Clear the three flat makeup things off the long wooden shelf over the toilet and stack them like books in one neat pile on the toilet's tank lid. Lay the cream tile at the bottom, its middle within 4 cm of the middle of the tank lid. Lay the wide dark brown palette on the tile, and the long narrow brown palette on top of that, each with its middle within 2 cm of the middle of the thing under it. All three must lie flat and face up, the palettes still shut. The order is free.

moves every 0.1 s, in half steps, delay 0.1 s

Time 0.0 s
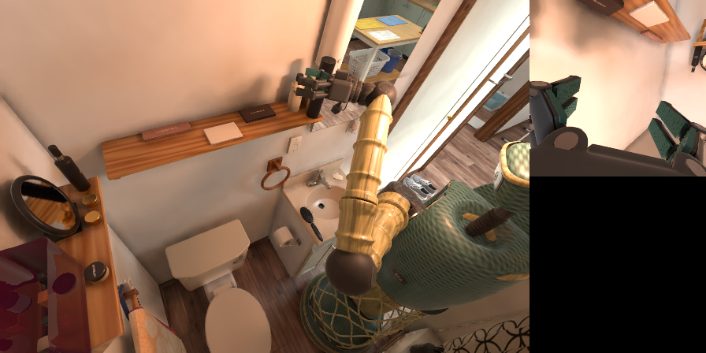C551 R536597425406507532467475409112e564644300

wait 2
R496500502502500498500
R490500505502498496500
R483500509504496494500e503482508
R479500512507494490500e507472511
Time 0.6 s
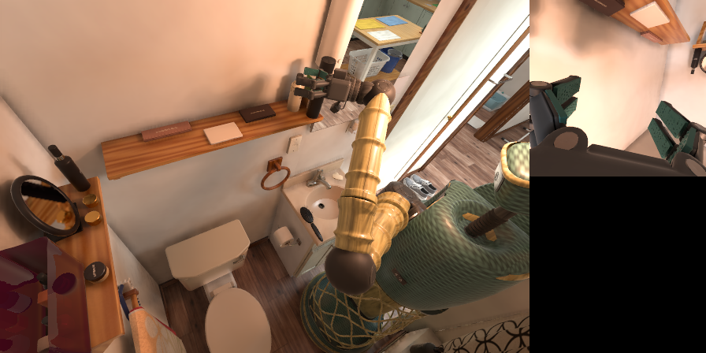C551 R534597426405508531468477408112e563644301

R475498514509492489500e507466515
R467500516511490487500e507462519
R459500517513488485500e508458521
R453502517515484483500e510454525
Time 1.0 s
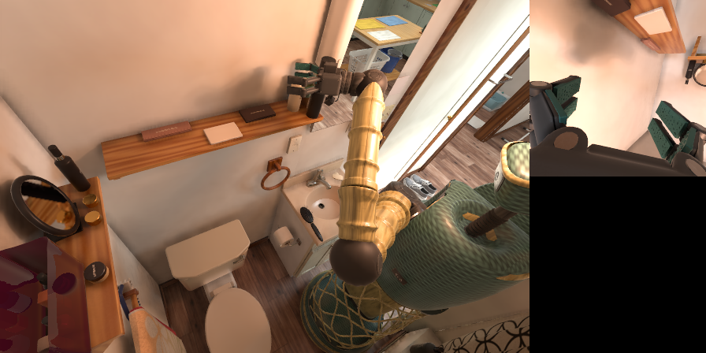C551 R527598429404515526472487405112e565637304

R451500516517482483500e512450529
R447500516519480483500e514444531
R443500512519476485500e517440535
R437500505521472486500e521438538
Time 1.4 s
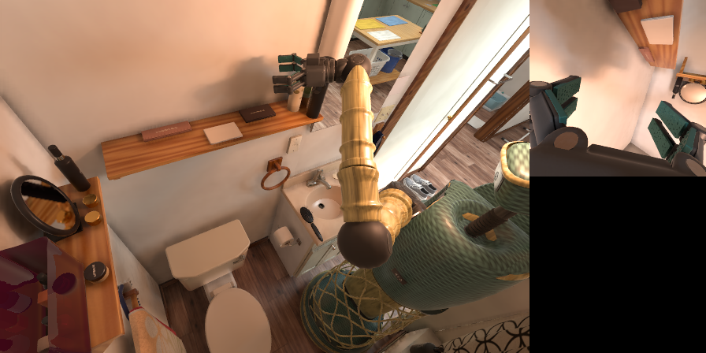C551 R515598433404524514486503401112e567626310

R436498501523468488500e523438542
R436494495525466490500e527434544
R437490487527462494500e531436544
R438486477528460496500e533436547
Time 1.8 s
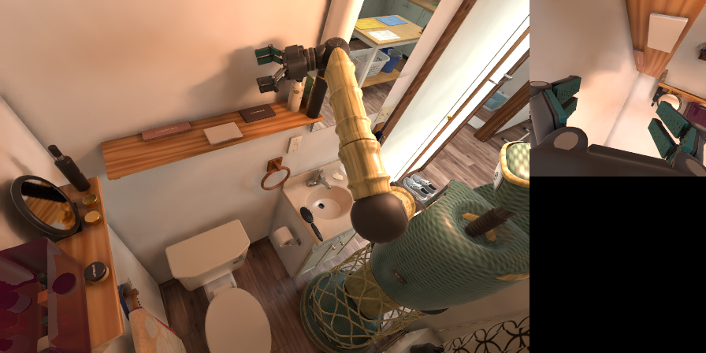C551 R500597433405532496511521403112e572612319

R438482471528458500500e536436549
R443474464528458504500e538438551
R449468456527456508500e540442549
R456460449527456512500e542444551
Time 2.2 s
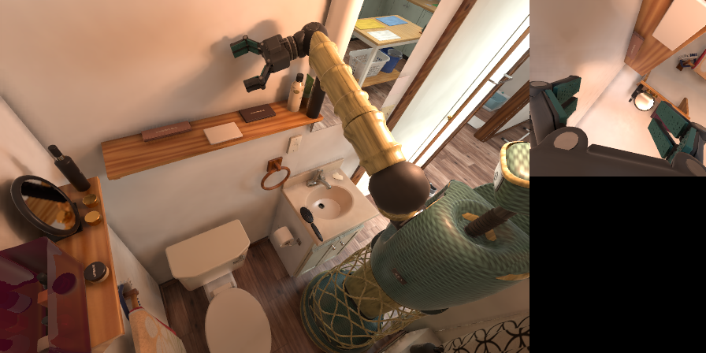C551 R487593426410535473540541418112e579599330

R464454445527456516500e544446551
R470448442527458520500e544450549
R478442440524460522500e545454547
R487438439522462524500e543458547
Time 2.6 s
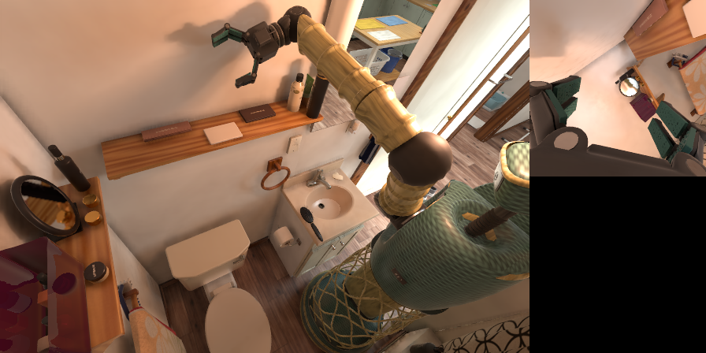C551 R478583414418532452557561444112e588587341

R493436439522464526500e543462545
R500434442520466528500e541468543
R506436446518470525500e539472541
R510440451516472525500e535474537
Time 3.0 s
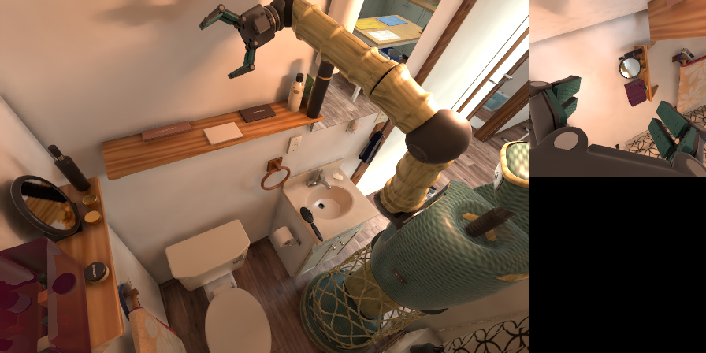C551 R477570402428527436555579471112e597579350

R513442455514476525500e532478532
R515448461510480521500e528482526
R516456467509484519500e522486524
R514464475507486515500e519488519
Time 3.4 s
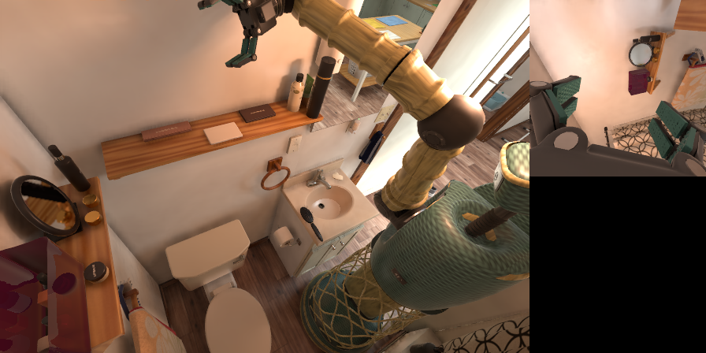C551 R479558393435522427544589488112e604575357

R511474483505490510500e513492515
R507484488503494508500e509494509
hold
hold
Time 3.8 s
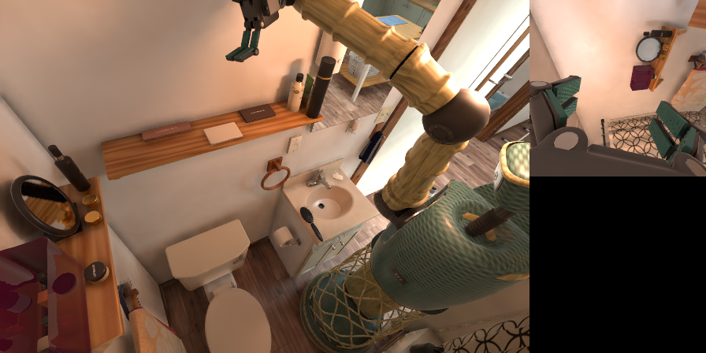C551 R481553389438520424538593494112e607573360

R500498498
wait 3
R502500498
hold
R502498498
R502498498
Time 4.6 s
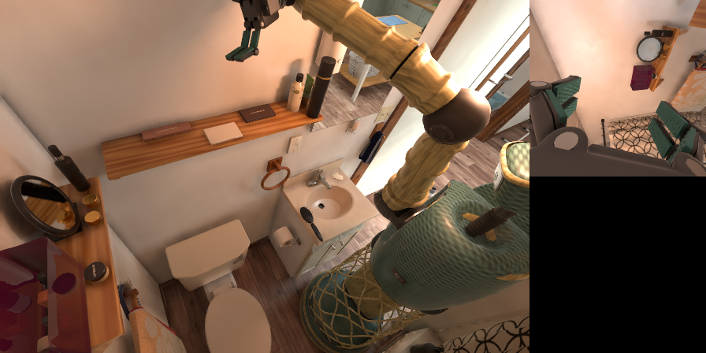C551 R481553389438520424538593494112e607573360

hold
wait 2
R500504500502500500500
R496514502506500500500
R490528505512500503500e496500504
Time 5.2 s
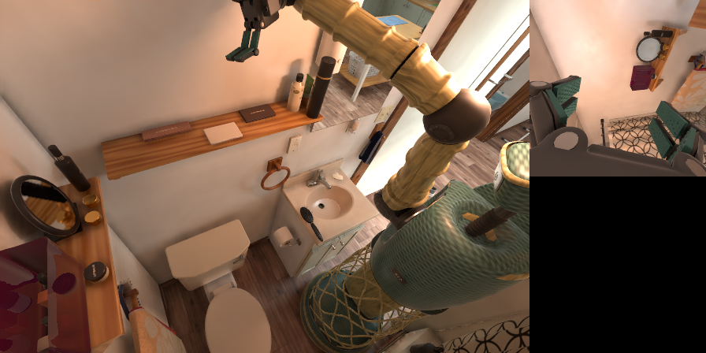C551 R481554389438521424537593495112e607573360

R483542509518500503500e497500508
R481554513526500504500e495500508
R479564516532498506500e494502506
R479576516538496507500e492502505
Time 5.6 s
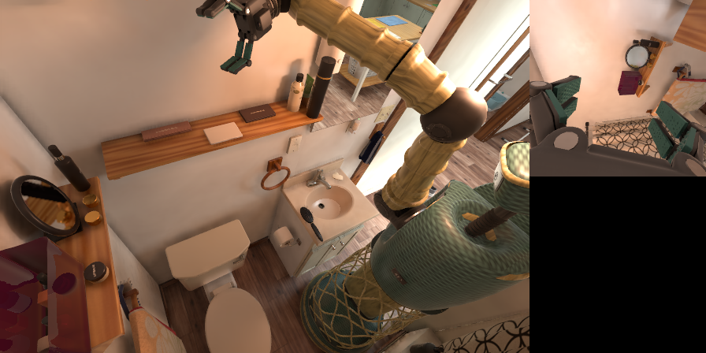C551 R477564392438531428535593510112e606573361

R479586518544494507500e492502505
R480594523548490508500e491502507
R482600527552486506500e489502509
R486604531554482506500e487502509
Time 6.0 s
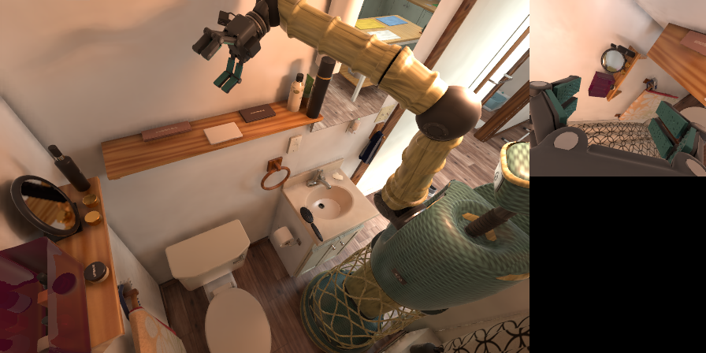C551 R472584396440550437527586542112e605573363

R490604531556478504500e487502507
R496604530558474504500e487504507
R500598532556470502500e489504507
R502594532554466502500e487504509
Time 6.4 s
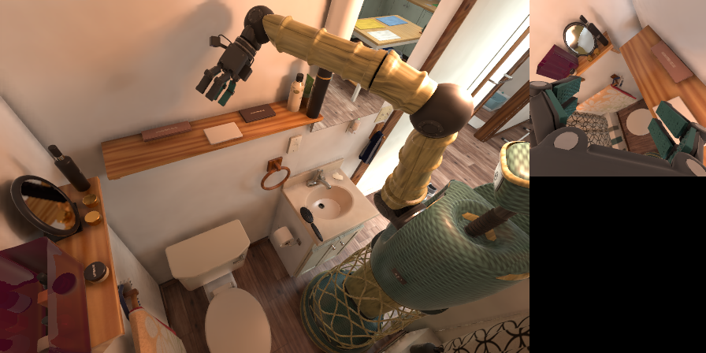C551 R470607403448570452512562578112e602574366

R504586532552464500500e487504507
R506580531550462500500e490504505
R508568529544462497500e490502505
R510560527540464497500e490502505
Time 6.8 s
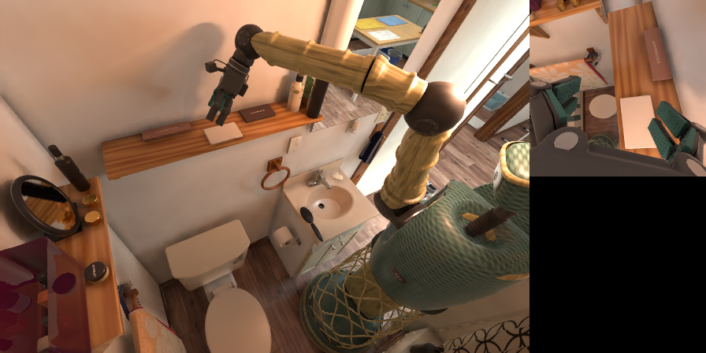C551 R471626410459585468486528595112e600574368

R508550523534468497500e492504503
R507540519528472496500e494504502
R505530514522476498500e494502502
R503522510516482497500e496502500
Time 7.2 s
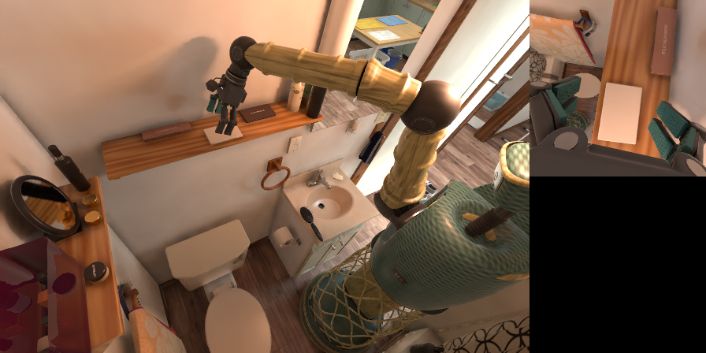C551 R473636415467592481463506593112e598575370

R504514506512490499500e496502500
R502506504
R502500500
R502498498500500500500
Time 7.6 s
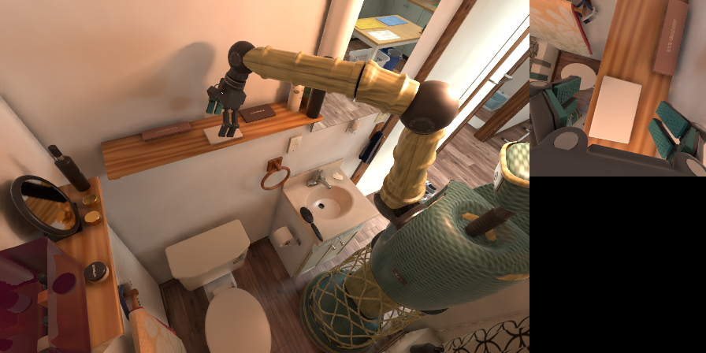C551 R473639417469594485457500590112e597575370

hold
hold
R502514504500496500488
R501528508500494498500
R501532508
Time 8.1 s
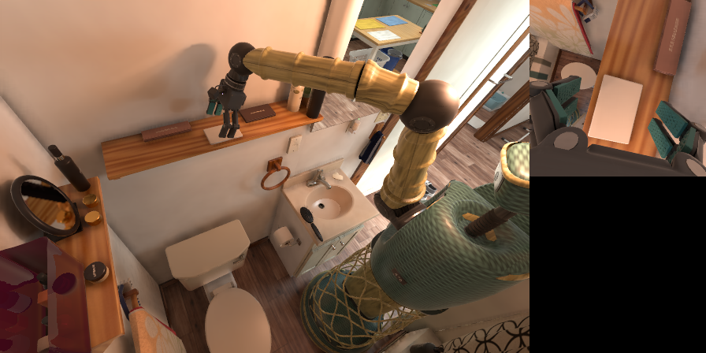C551 R473641417469594485455500589107e597575370

R500528504500498500500
R500520498
R502512496
R502506498
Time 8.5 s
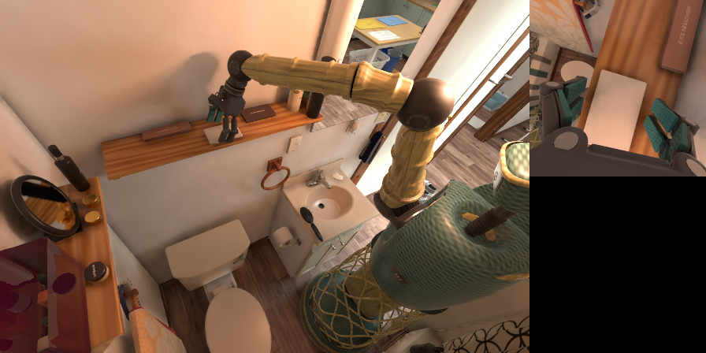C551 R473647418470594484454500589100e596575372

hold
hold
R502500500500500500460
R502498498500500500460
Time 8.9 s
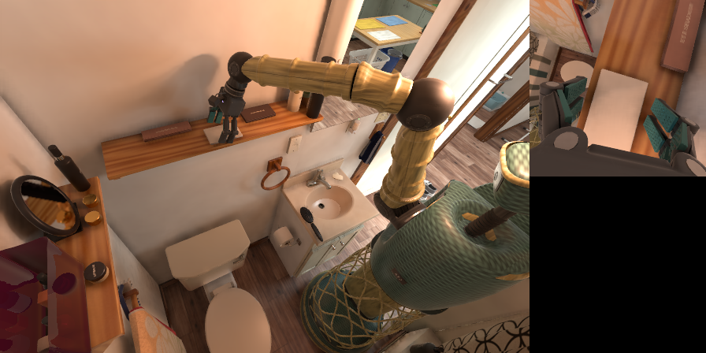C551 R473648418470594484454500589100e596575372

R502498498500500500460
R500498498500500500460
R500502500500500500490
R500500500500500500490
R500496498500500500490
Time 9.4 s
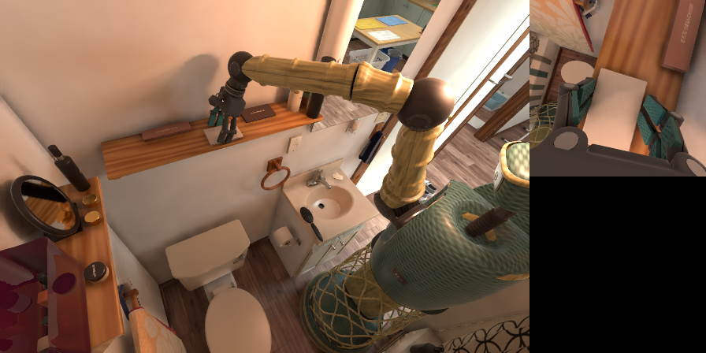C551 R473647418470594484454500589079e596575373

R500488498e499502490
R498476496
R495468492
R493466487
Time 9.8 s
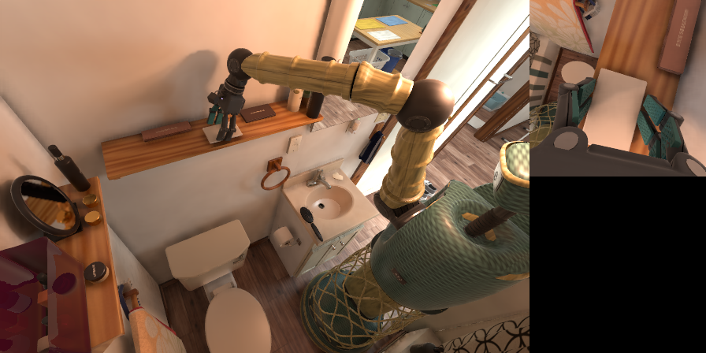C551 R473644418470594484454501589080e596575372

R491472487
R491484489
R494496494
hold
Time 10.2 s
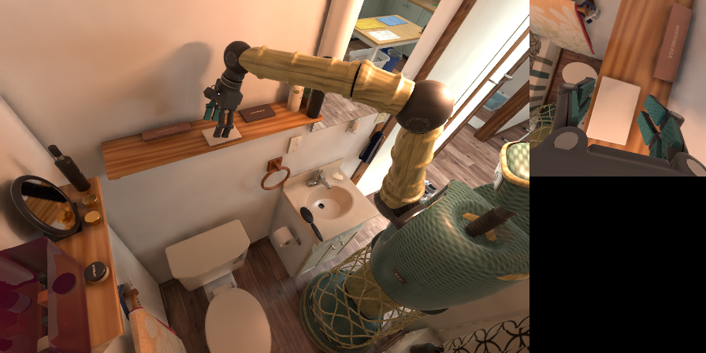C551 R471639415470594484454500589080e595576371

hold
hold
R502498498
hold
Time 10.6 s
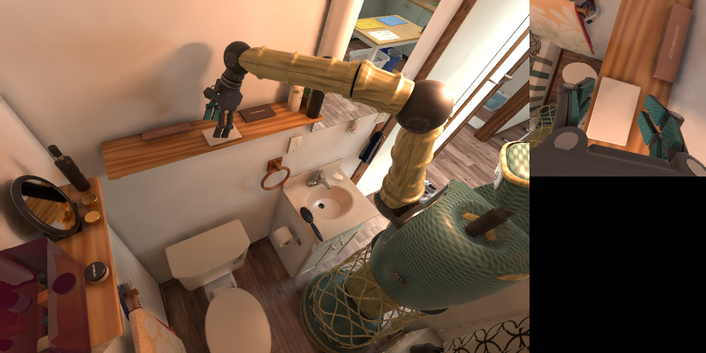C551 R471640415470594484454500589080e595576371

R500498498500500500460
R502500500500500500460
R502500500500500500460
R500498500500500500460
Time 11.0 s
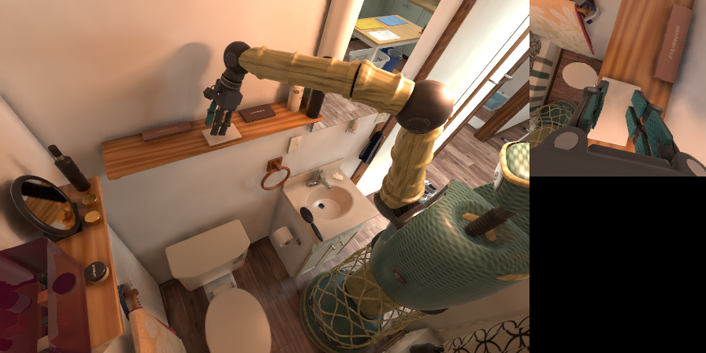C551 R471640415470594484454501589028e595576371

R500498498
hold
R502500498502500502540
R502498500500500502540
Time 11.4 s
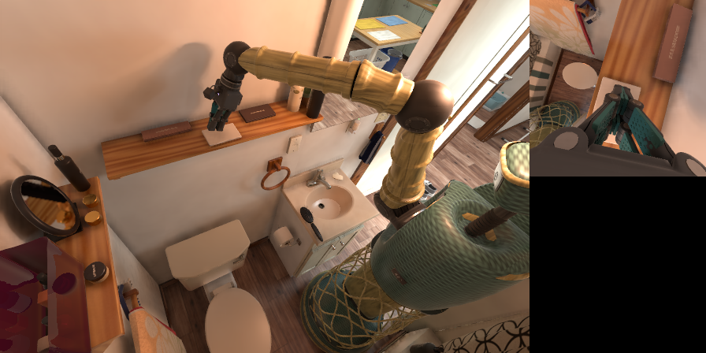C551 R471640415470594484454500589000e595576371

R502498500500500500540
R500500500500500498540
R500500498500500500540
R500500498500500500540
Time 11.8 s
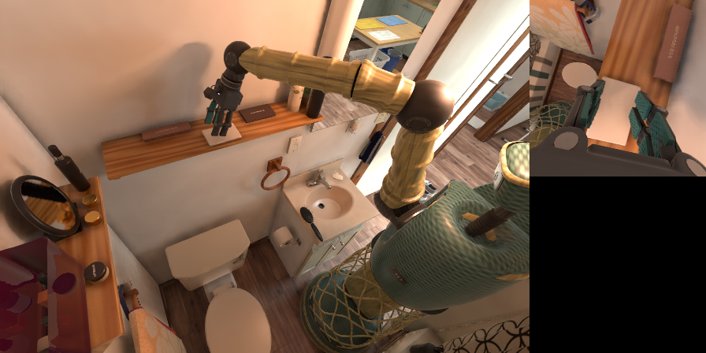C551 R471640415470594484454500589056e596575371

R502498498500500500536
hold
hold
hold
R502504500
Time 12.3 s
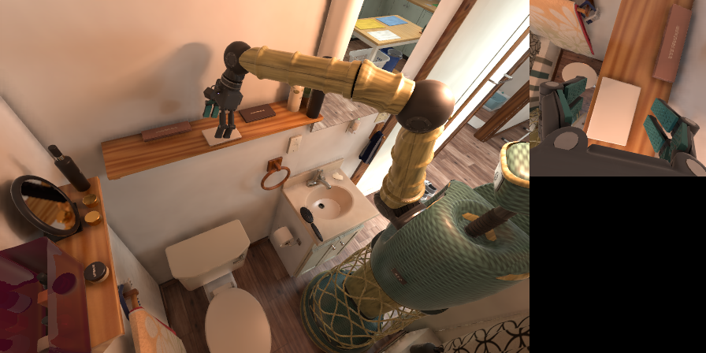C551 R471639415470594484454500589100e596575371

R508516503
R512526505
R508528505e500500496
R504524502e496502496
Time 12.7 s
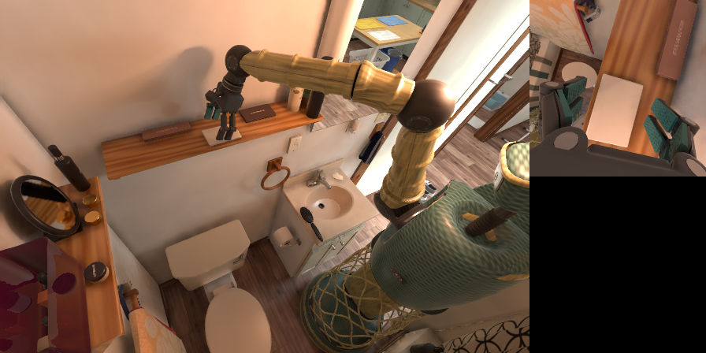C551 R472643416470594484454500589100e596575371

R500520500e496502498
R500514498
hold
hold
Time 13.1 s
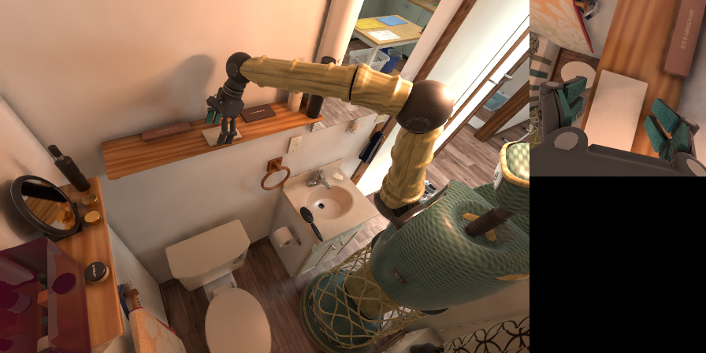C551 R472647416470594484454500589100e595575371

R502498500500500500460
R500500500500500500460
R500500500500500500460
R500500498500500500460
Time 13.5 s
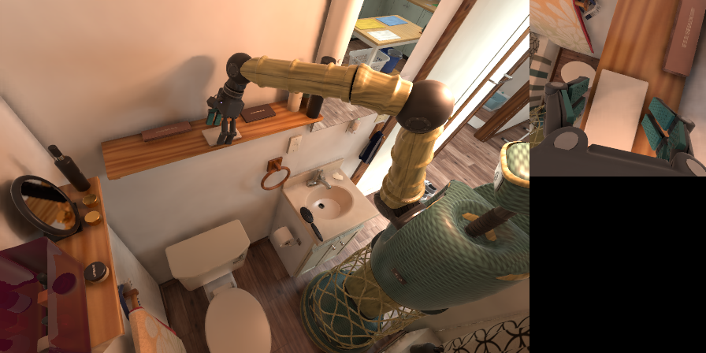C551 R472648416470594484454500589085e595575371

R498502500500500500490
R498496498502500500490
R500486498502500502490
R498474496500500502500
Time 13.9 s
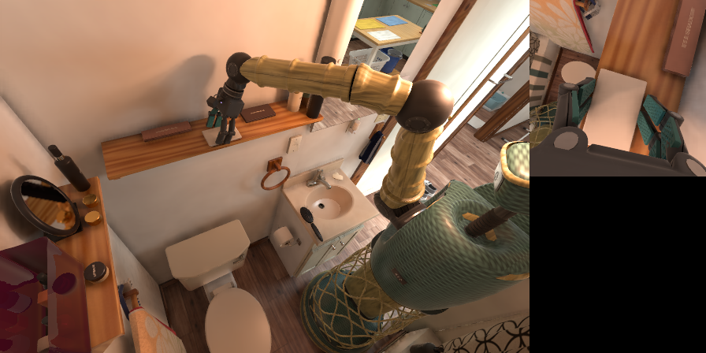C551 R472647416470594484453500589079e595576371

R494466494
R490468493
R487476491
R489484491
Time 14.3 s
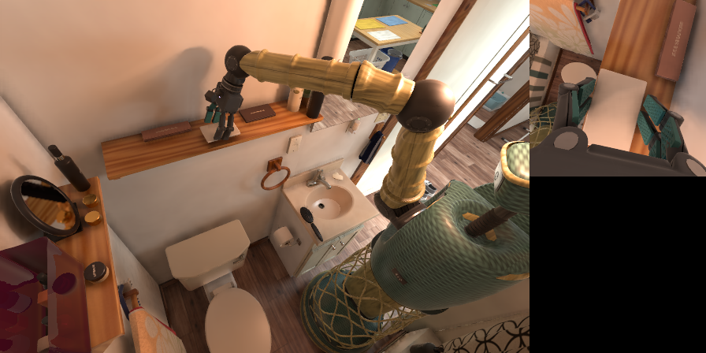C551 R471641416469594484454500589079e596575371

hold
hold
hold
hold
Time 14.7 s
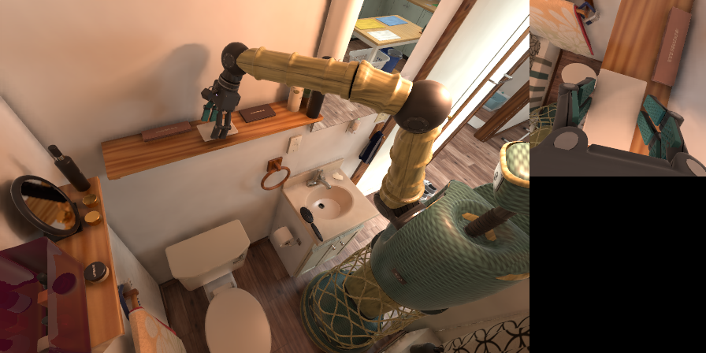C551 R469640415469594484454500589079e595576371

R505494480e503500482
R513490461e513500467
R520484441502502500500
R526484426500506500500
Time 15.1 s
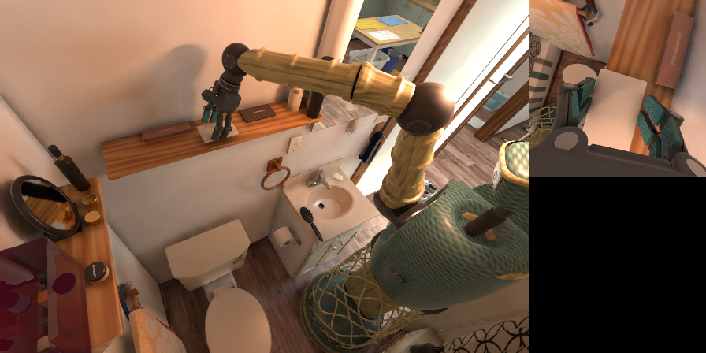C551 R470639411469594484454500589079e596576368

R529490410500512498500
R529502404500516498500e537508410
R523522407500522500500e531516402
R518542415500526500500e523524405
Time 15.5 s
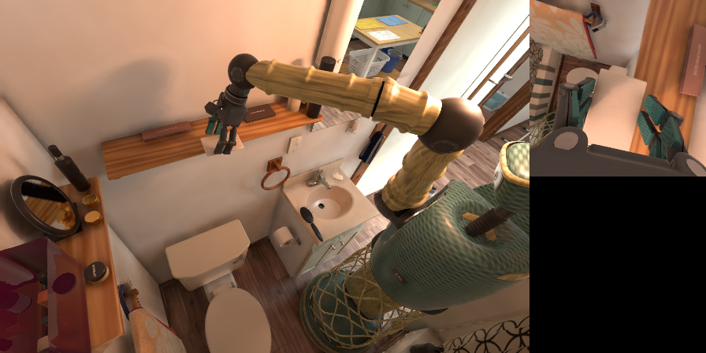C551 R476637393468594487461500592079e604576352

R511568433500530498500e517522431
R504586452498532500500e512508469
R496598470498532500500e503504490
R493600481500532500500e490504497
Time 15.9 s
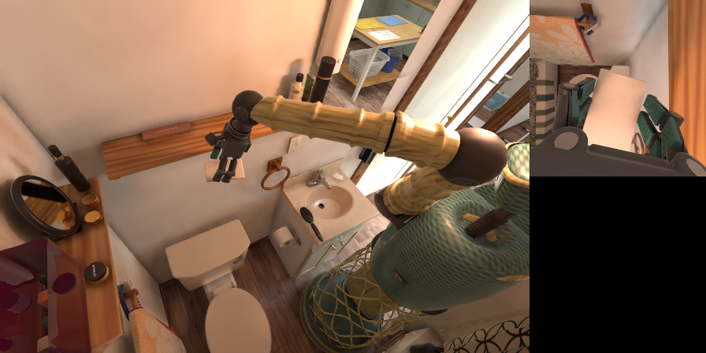C551 R478652378466594494483500599079e608580338

R491604487500530500500
R488604493500528500500e465520485
R486606497500526500500e458520495
R486604505500524500500e453528486
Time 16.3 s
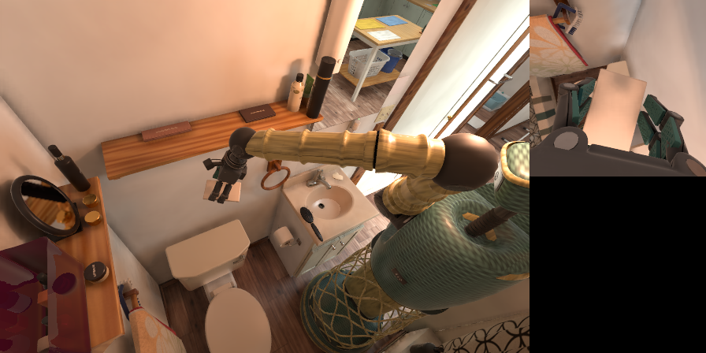C551 R476674375466594502506500600079e603583335

R485604509500524500500e446536476
R485604509500524500500e442542472
R483604509500522500500e440546473
R483604511500522500500
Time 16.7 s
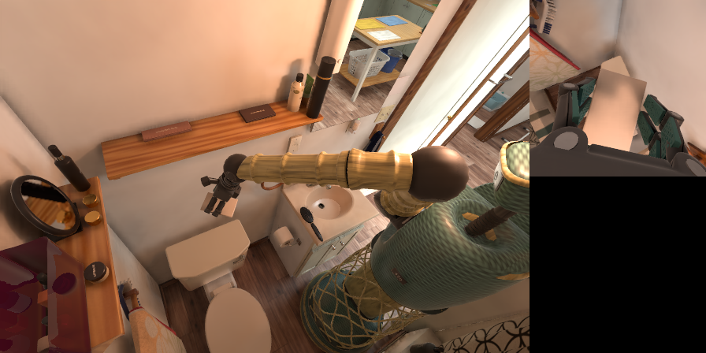C551 R473698376467594508525500597079e592590331

R485604515500522500500
R485604515500522500500
R485604513500522502500e437560483
R483604513500520502500e437564483
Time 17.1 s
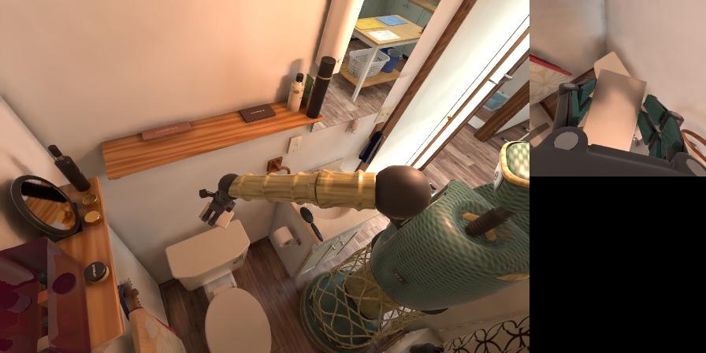C551 R469721379469594514540500591079e578601327

R483604515500520500500e439566489
R485604515500520500500e438568493
R485604515500518500500e440570494
R485602515500518500500
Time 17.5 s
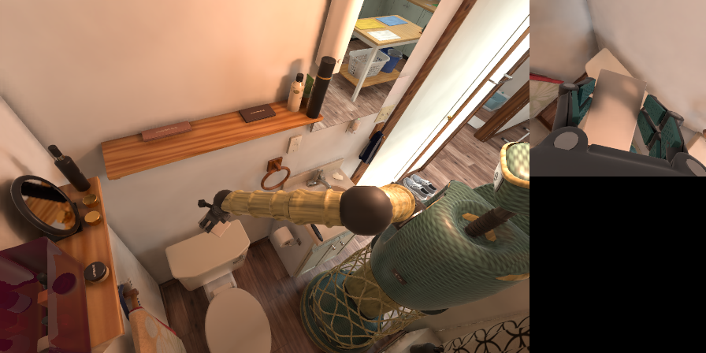C551 R465744382472594518555500584079e564616324

R485604515500518502500
R485602515500518502500
R485602517500518500500
R487604517500518500500e452592492
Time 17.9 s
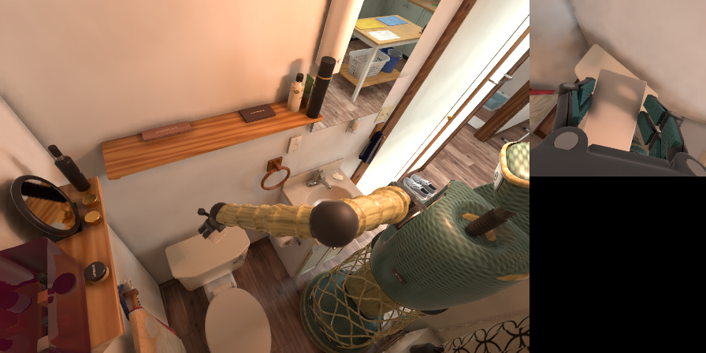C551 R462767385474594522566500575079e552632324

R485604515500518500500
R485604515500518502500
R487602515500516502500
R489602515500516500500
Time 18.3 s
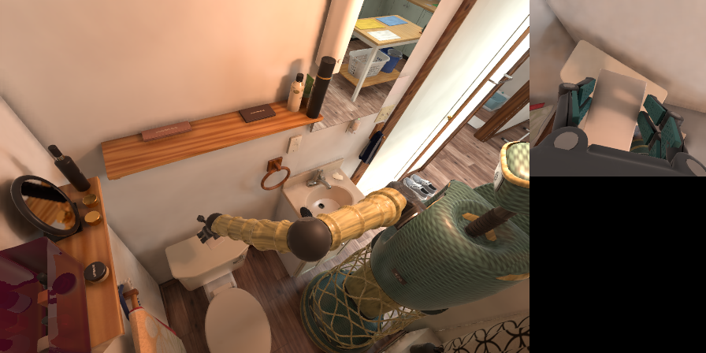C551 R458790389478594526576500565079e542653323

R489602515500516500500e472602502
R489604515500516502500e476606504
R489604515500516502500
R489602515500514500500
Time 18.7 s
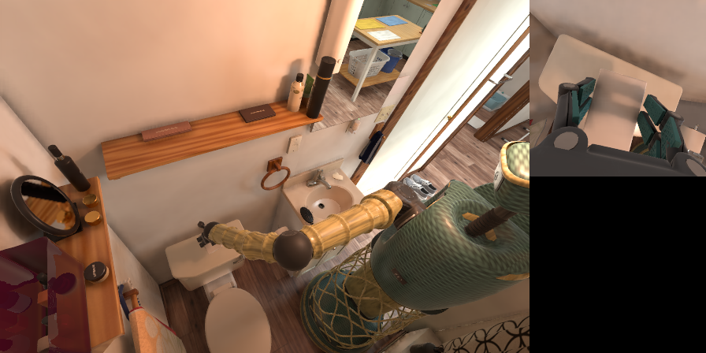C551 R455813393482594529584499555079e535676323

R491594513500512500500
R493586512500510502500
R493570512e491572519
R495556510
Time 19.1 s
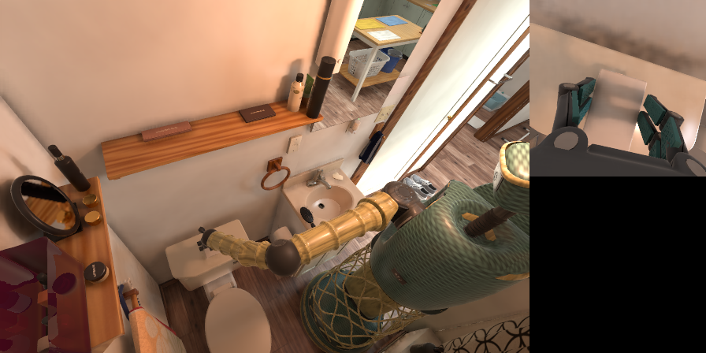C551 R453835396485594531589499546079e532698326

R496542506
R498532504
R500522500
R502516500
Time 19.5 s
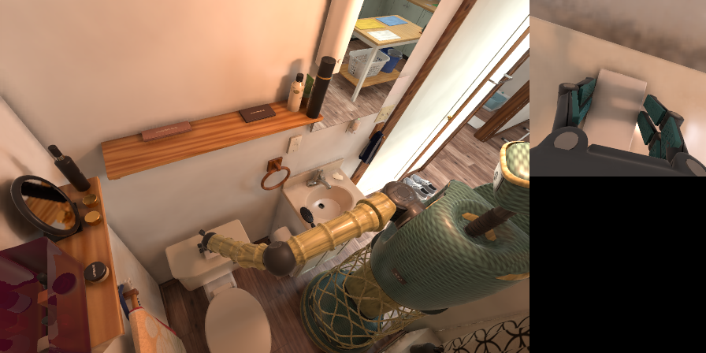C551 R452846397484594531589500546079e532708329

hold
hold
R500504500
R500502500498500500522
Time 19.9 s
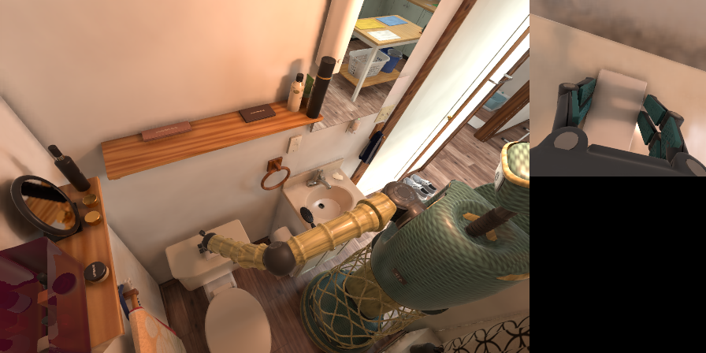C551 R452847398485594531589500546079e531709330

hold
R500500500
hold
R502494498
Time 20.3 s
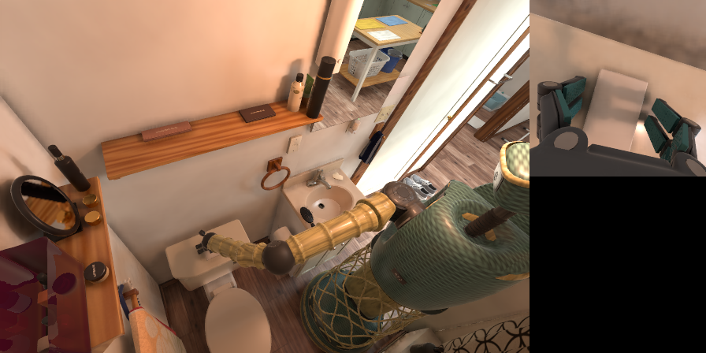C551 R452847398485594530589500546101e531708331

R502484498
R502468496500500500490
R509450487
R516436477e515444465
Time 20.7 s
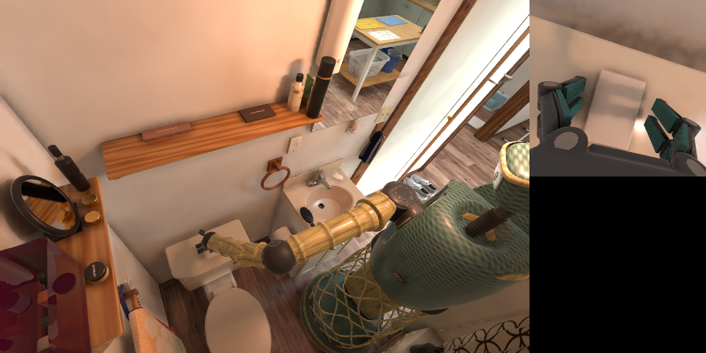C551 R452844397485594530589500546101e531705330

R520418473502498500500
R524404474502494500500
R524392480500490500500
R527392486500486498500e521388486
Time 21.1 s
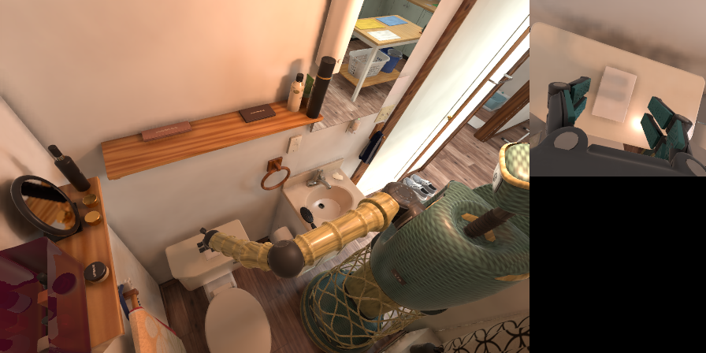C551 R456827392483594530588500548091e534688323

R527390488500482498500e525388490
R527392488500482498500
R527390490500482498500
R529392492500480498500
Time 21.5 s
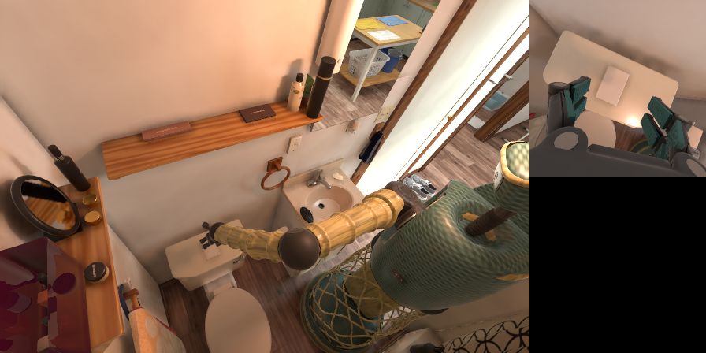C551 R462803389480594527581501559091e540662321

R527390492500480498500
R527390490500482498500e550402500
R529390488502482498500
R529390490502480498500
